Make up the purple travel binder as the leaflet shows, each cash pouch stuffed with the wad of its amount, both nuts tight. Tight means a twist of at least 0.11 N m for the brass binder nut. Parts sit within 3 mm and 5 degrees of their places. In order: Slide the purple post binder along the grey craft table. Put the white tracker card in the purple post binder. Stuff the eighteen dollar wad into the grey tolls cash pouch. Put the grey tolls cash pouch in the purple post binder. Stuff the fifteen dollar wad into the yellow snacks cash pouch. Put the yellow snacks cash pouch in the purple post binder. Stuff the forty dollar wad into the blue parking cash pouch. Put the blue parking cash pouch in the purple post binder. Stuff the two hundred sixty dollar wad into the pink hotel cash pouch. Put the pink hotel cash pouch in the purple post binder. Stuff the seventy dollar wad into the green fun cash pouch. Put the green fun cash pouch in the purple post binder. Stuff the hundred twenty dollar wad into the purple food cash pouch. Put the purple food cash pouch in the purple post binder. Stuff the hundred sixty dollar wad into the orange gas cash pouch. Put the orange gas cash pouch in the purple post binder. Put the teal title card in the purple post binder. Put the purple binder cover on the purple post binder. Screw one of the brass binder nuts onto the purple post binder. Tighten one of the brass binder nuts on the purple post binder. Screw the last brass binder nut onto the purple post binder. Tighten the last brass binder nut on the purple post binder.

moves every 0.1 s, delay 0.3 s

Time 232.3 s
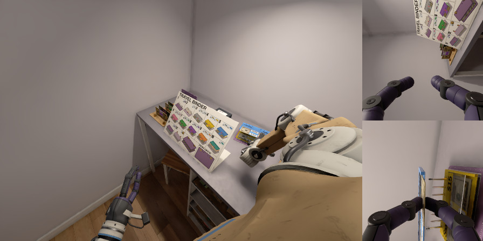C539 R615643392563520575488598484000t500495645i500506646e591567332 L460608315514500599500600500023t500520646i500480647e411602206 E460539

hold
R499499499499499502500
R498501499498499504500
R498501499497499504500
R499502499497499503500
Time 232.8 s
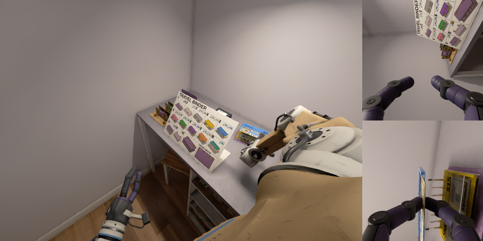C539 R615644392563521575487598483000t500495645i500506646e591566332 L460608315514500599500600500023t500520646i500480647e411602206 E460539

R499502499498499502500
R499503499
R500504498
R500505498500500501500
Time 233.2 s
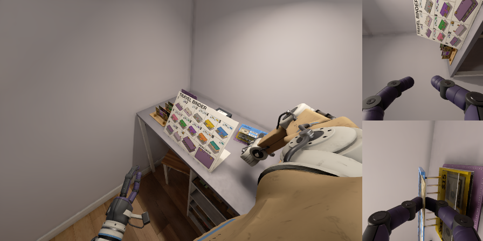C539 R614645392561527575483596479000t500495645i500506646e592565332 L460608315514500599500600500023t500520646i500480647e411602206 E460539

R500508499498500502500
R500511499496500503500
R500509499493500505500
R500506499491500507500
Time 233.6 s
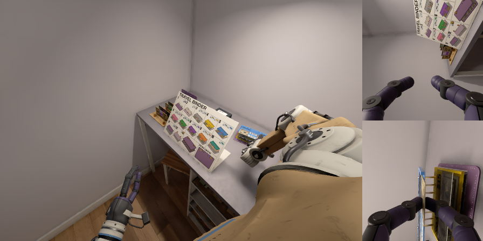C539 R614649392561529574482596478000t500495645i500506646e591567332 L460608315514500599500600500023t500520646i500480647e411602206 E460539

R500505499488500509500t500528481i500458466
R500505499486500510500
R501504500485500511500
R501504500486500510500
